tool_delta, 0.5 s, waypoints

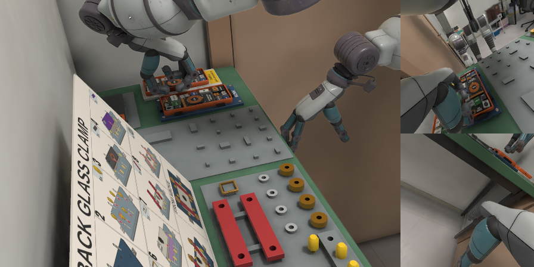R 227 731 1050, 9 100 2, -99 9 -4, 119, tips 21 -14 152, 30 130 154, 6 130 154. L -126 525 1017, 0 100 0, -96 0 -29, 3, tips 24 -42 133, 27 -75 136, 8 -55 90. Base. Camera 1407, -6 54 84, 99 11 0

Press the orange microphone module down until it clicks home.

R500500500t500500500i500500500m500500500 L501500477500500500501t500500500i500500500m500500503 B500500500
